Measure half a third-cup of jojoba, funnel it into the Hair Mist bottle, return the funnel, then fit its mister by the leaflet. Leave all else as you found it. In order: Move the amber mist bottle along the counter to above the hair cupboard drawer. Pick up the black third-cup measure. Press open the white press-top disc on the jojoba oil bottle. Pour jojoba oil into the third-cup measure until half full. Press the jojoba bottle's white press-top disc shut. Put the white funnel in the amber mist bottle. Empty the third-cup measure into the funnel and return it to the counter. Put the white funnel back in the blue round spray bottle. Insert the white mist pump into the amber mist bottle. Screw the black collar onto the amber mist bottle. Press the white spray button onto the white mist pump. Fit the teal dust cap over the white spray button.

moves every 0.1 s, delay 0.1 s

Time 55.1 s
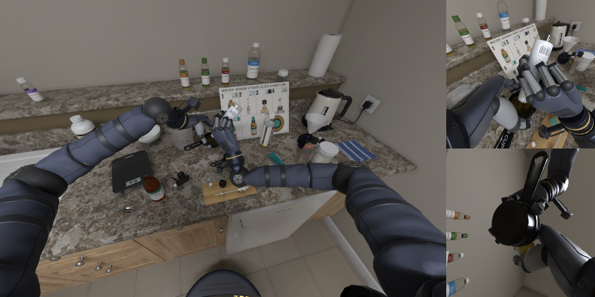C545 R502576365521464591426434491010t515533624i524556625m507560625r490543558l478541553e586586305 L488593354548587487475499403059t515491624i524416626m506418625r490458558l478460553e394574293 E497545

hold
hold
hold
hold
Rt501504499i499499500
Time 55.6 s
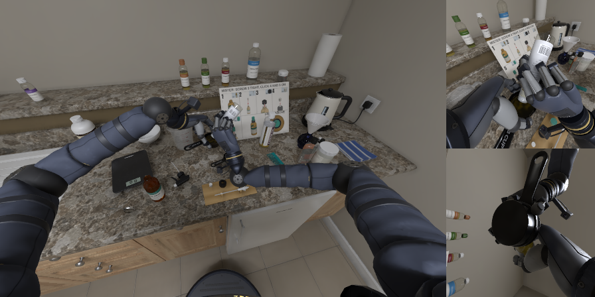C545 R502576365521464591426434491010t515533624i524556625m507560625r490543558l478541553e586586305 L488593354548587487475499403059t515491624i524416626m506418625r490458558l478460553e394574293 E497545

hold
hold
hold
hold
hold
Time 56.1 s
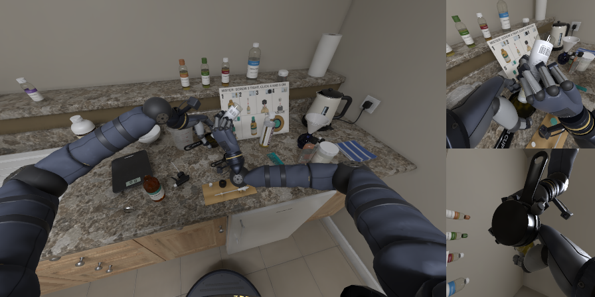C545 R502576365521464591426434491010t516533624i523557625m507560625r490542558l478541553e586586305 L488593354548587487475499403059t515491624i524416626m506418625r490458558l478460553e394574293 E497545

hold
hold
hold
Rt502512496i499493497m499494497r500499502
Rt503524490i498487495m499488494r500499501
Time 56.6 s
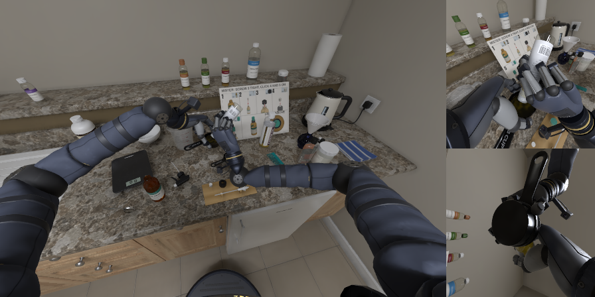C545 R502576365521464591426434491010t516533624i523557625m507560625r490542558l478541553e586586305 L488593354548587487475499403059t515491624i524416626m506418625r490458558l478460553e394574293 E497545

Rt504533483i497483492m499482490r499500500
Rt503531485r499501499l500501499
Rt502528486i497488495l500501498
Ri496491497r500500499
hold
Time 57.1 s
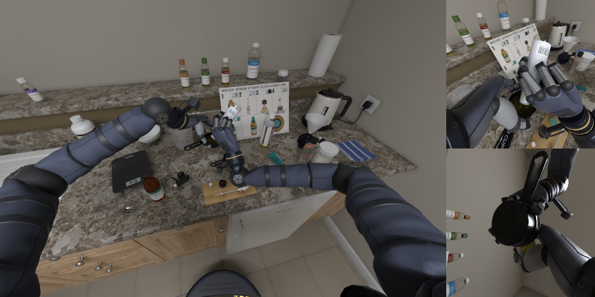C545 R502576365521464591426434491000t518539622i524550622m510556624r490543557l478541553e586586305 L488593354548587487475499403059t515491624i524416626m506418625r490458558l478460553e394574293 E497545

hold
Ri497487494r500499499
hold
hold
hold
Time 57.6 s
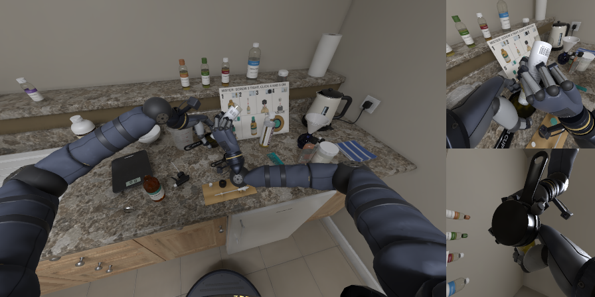C545 R502576365521464591426434491000t520539622i522552623m510555623r490544556l478541551e586586305 L488593354548587487475499403059t515491624i524416626m506418625r490458558l478460553e394574293 E497545

Rt498528487i498488495
hold
hold
hold
hold
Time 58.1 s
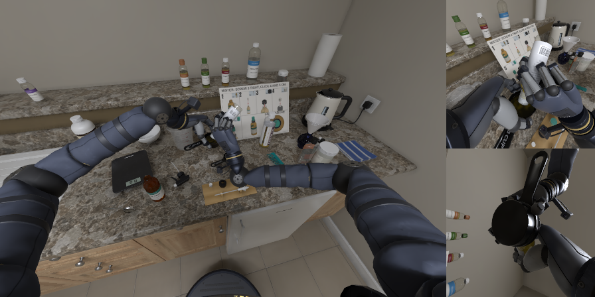C545 R502576365521464591426434491000t520538622i523552623m509555623r490544556l478541551e586586305 L488593354548587487475499403059t515491624i524416626m506418625r490458558l478460553e394574293 E497545

hold
Rt497528487i498489496
Rt496522491i499493498m496490494
Rt494514495i500497500m496493496
R500498499t494510497i500499500m497495497
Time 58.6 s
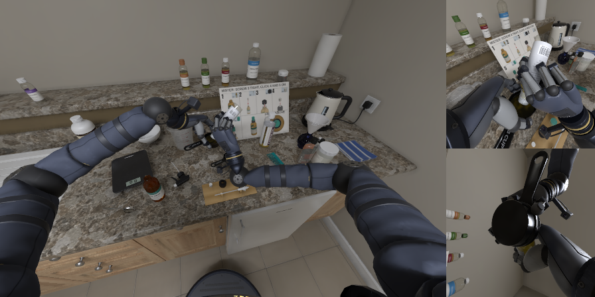C545 R502576365521464591426434491001t519538622i523553624m509556624r490544556l478541551e586586305 L488593354548587487475499403059t515491624i524416626m506418625r490458558l478460553e394574293 E497545

R502494494499500501500t494507498i500499500m498496498
R505490490497499502500t494506498i499499499m499497498
R505492494493498506500t494505499i499499500m499498499
R504496501489497509500t495504499
R503500505487496511500t496504499i500499500m500499499
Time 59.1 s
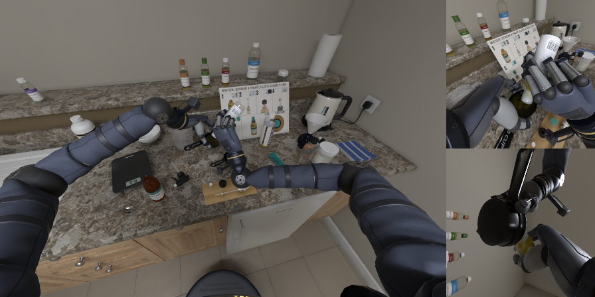C545 R503573363521470593429430493007t516534623i524555624m506557624r490544556l478541551e588585304 L488593354548587487474500403059t515491624i524416626m506418625r490458558l478460553e394574293 E497545

R503501506486496512500t498505499
R502502505485496512500t498504499i500499500m500499499r500499501e502500499
R502501504486496512500l501500501e501499500
R502501504487497513500r500499501e500501499
R501502503487498514500m499499499r500499501e499503499
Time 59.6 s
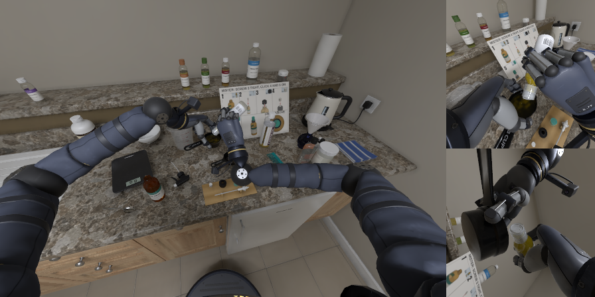C545 R504575365517498599444417508009t515533624i524556625m507558625r490543556l478541551e590586303 L488593354548587487475499403059t515491624i524416626m506418625r490458558l478460553e394574293 E497545

R500502501488499514500t499504499l500500501
R500503500489499515500r500499501
R500503500490500516500
R500502500490500516500
R500502500490500515500l501499501
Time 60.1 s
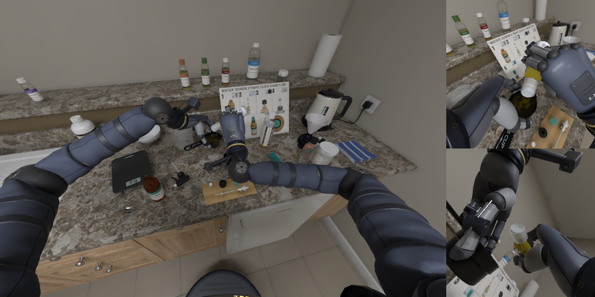C545 R505578367510524596468409527010t514533624i524556625m506559625r490542557l478541552e588589302 L488593354548587487475499403059t515491624i524416626m506418625r490458558l478460553e394574293 E497545

R500501499490500515500e495505500
R499501498490500516500
R498499498490500516500
R497499498490501515500
R495498497490501515500e490504502
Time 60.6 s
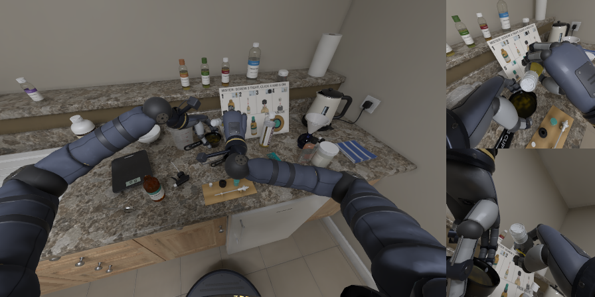C545 R504579366498546589499411546010t514533624i524556625m506559625r490542558l479540553e585593301 L488593354548587487475499403059t515491624i524416626m506418625r490458558l478460553e394574293 E497545

R495497497490500516500
R496497497490500516500
R497498497491500514500t500503499i499498499m500498499r500500501
R497498497493500511500
R498498498496500507500
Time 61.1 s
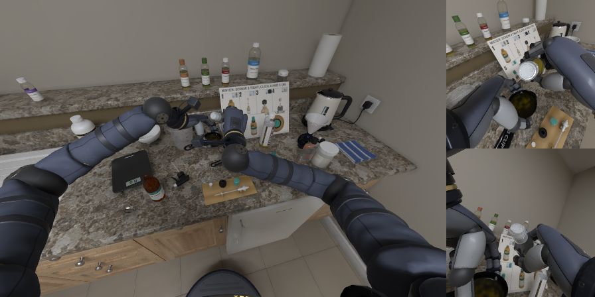C545 R501579364483560578523425562010t514533624i524556625m506559625r490542558l479540553e580597301 L488593354548587487475500403059t515491624i524416626m506418625r490458558l478460553e394574293 E497545

R499499499498500503500
hold
hold
R508509504497499504500 L490495501500498500500
R517520508494498509500e522506487 L478490503500495500500
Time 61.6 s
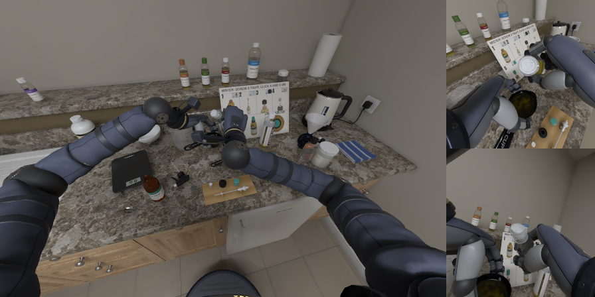C545 R500578364479562576528430565010t515533624i523556625m506560625r490542558l479540553e578598301 L488593354548587487475499403059t515491624i524416626m506418625r490458558l478460553e394574293 E497545

R524527510492497512500e531507481 L468486505500493500500
R528530511491496514500e533508477 L462484505500492500500
R529533512491496515500e533506475 L459482506500491500500
R529533512491496515500 L457481506500491500500
R529533512490496515500 L456481507500491500500e481485483
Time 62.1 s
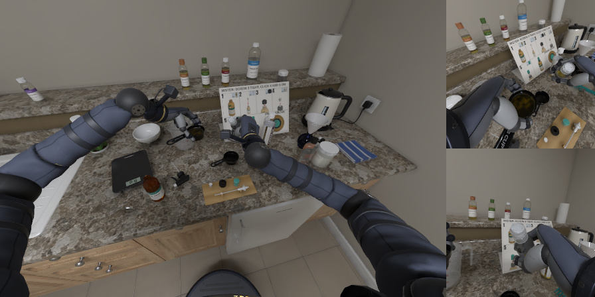C545 R512594369460565564538448577010t515533624i523556625m506560625r490542558l479540553e594601291 L471586357549587494488500401059t515491624i524416626m506418625r490458558l478460553e385570286 E497545

R528534513490497514500 L457482507500491500500e483488483
R528533513490497514500t501503500 L460482506500492500500e486489485
R529533512490496515500 L463484506500492500500e490491489
R529533512491496515500 L470487505500493500500
R527532512491497514500 L478491503500495500500
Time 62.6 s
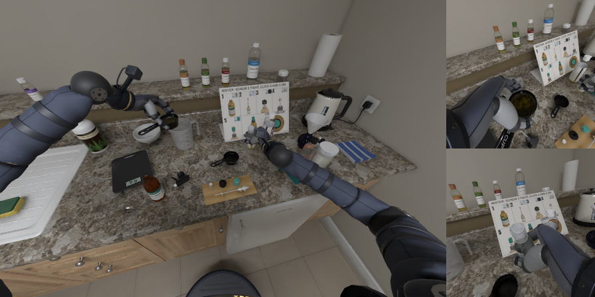C545 R525611375439562550543473586010t515533624i523556625m506560625r490542558l479540553e607601279 L450577360550587501503500400059t515491624i524416626m506418625r490458558l478460553e376564277 E497545

R522526510492497511500 L489495501
R516518507495498508500
R509510504497499504500 L500500500
R504504501
R501500500500500500500
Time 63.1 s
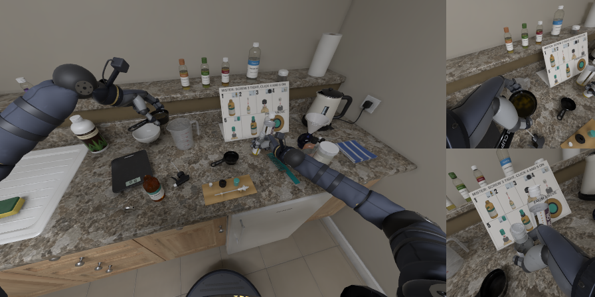C545 R536624380424553538541494591010t515533624i523556625m506560625r490542558l479540553e612598276 L442573362550586504509500400059t515491624i524416626m506418625r490458558l478460553e375563275 E497545

hold
hold
hold
L500499500
hold
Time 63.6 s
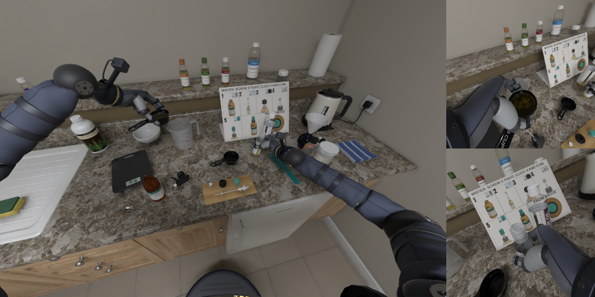C545 R537625380424553537541495591010t515533624i523556625m506560625r490542558l479540553e612598276 L442573362550586504509500400059t515491624i524416626m506418625r490458558l478460553e375563275 E497545

hold
hold
hold
hold
hold
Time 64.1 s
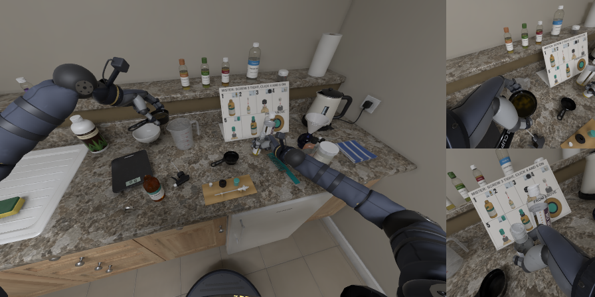C545 R537625380424553537541495591010t515533624i523556625m506560625r490542558l479540553e612598276 L442573362550586504509500400059t515491624i524416626m506418625r490458558l478460553e375563275 E497545

R499508500495500498500
R499517499491500495500e499490510
R499518499492500495500e498492510
R499515500494500496500
R499512499
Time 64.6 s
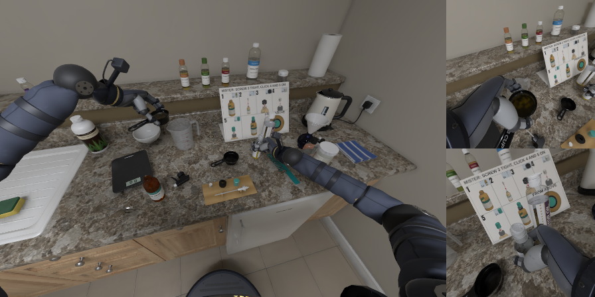C545 R537631380427560532541502591010t515533624i523556625m506560625r490542558l479540553e611596279 L442573362550586504509500400059t515491624i524416626m506418625r490458558l478460553e375563275 E497545

R500509499t500503499i500499500m500498499
R501506500t500501500m500499500
R500501500t500499500i500501500m500501500
R499501499499500500500t500498500i500502500m500502500
Rt500497500i500503500m500504500
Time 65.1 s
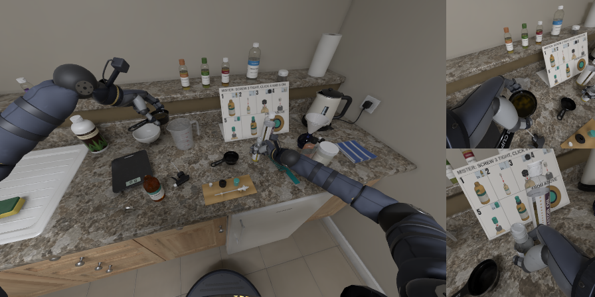C545 R536635380428563530541503591011t515532624i524557625m506560626r490542558l479540553e610596280 L442573362550586504509500400059t515491624i524416626m506418625r490458558l478460553e375563275 E497545

R500500500t500496500i500504500m500504500
Rt500489500i500514500m500512499r500499503l500500502
Rt500486500i500518500m500515499r500498503
Rm500511500r500498504
Ri500507500r500498503l500500502
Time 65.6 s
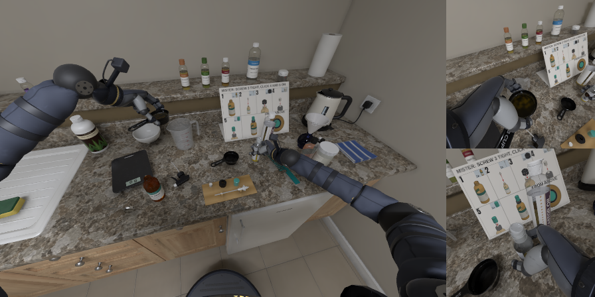C545 R536635380428563530541504591036t515521624i524571626m507574625r490541561l478540555e610596280 L442573362550586504509500400059t515491624i524416626m506418625r490458558l478460553e375563275 E497545

Rr500500502
Rr500500502l500500502
R501498500t500497500i500503500m500503500l500500502
R504489498t500491500i500509500m500509500r500500502
R508478497
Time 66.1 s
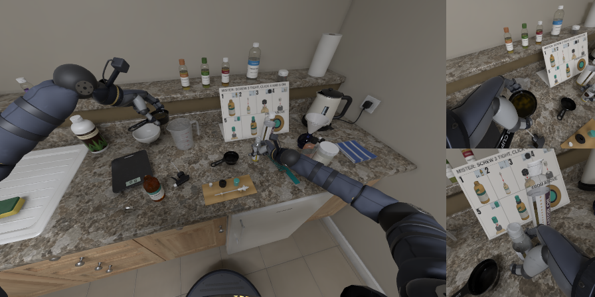C545 R536635380428563530541504591049t515515624i524579625m507579625r490540565l478540558e610596280 L442573362550586504509500400059t515491624i524416626m506418625r490458558l478460553e375563275 E497545

R511471496l501499501
R512468496i500502500
R512467496
R510466496e513477498
R506461496499498500500
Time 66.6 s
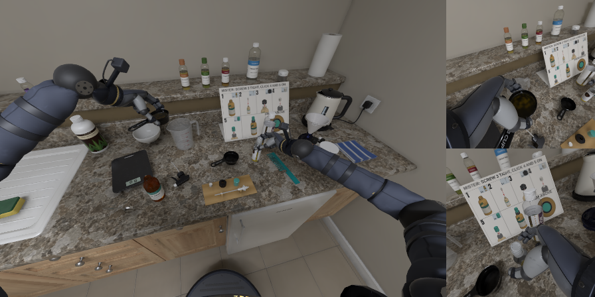C545 R542621378428563530541504591066t515506624i524587626m507587625r490540566l479539559e617588278 L442573362550586504509500400059t515491624i524416626m506418625r490458558l478460553e375563275 E497545

R500457496497496499500
R495455493496494499500
R492457490496494500500
R490478486496495499500
R489501484496495499500
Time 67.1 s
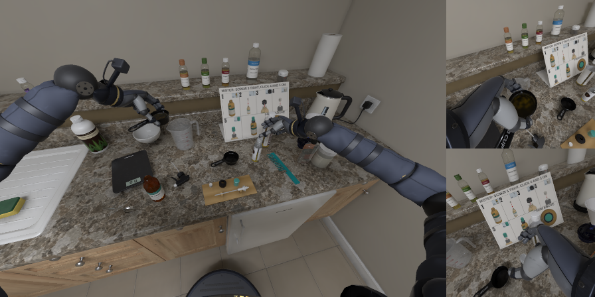C545 R542597374427565522535508593066t515506624i524587626m507587625r490540566l479539559e621576280 L442574362550586504509500400059t515491624i524416626m506418625r490458558l478460553e375563275 E497545

R493515489497496500500
R497518496498497500500
R499512499
R500505500
hold
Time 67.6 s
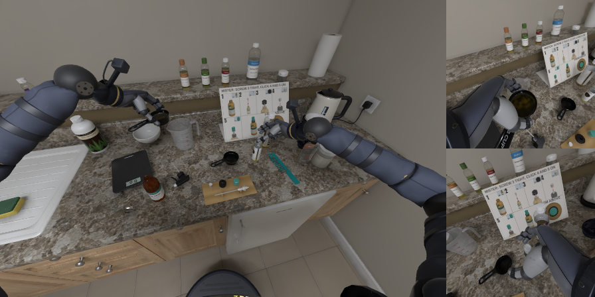C545 R538602369426566514529512595066t515506624i524587626m507587625r490540566l479539559e621576279 L442574362550586504509500400059t515491624i524416626m506418625r490458558l478460553e375563275 E497545

hold
hold
hold
hold
hold
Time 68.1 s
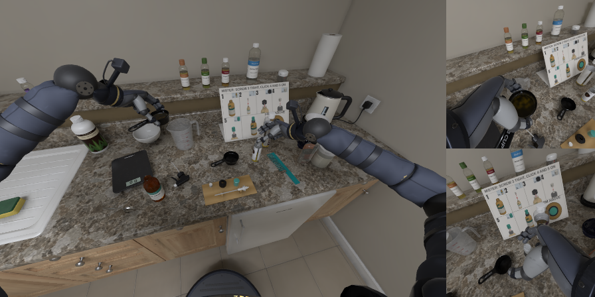C545 R538602369426566514529512595066t515506624i524587626m507587625r490540566l479539559e621577279 L442573362550586504509500400059t515491624i524416626m506418625r490458558l478460553e375563275 E497545

hold
hold
R495506499
R492513499
R494514499
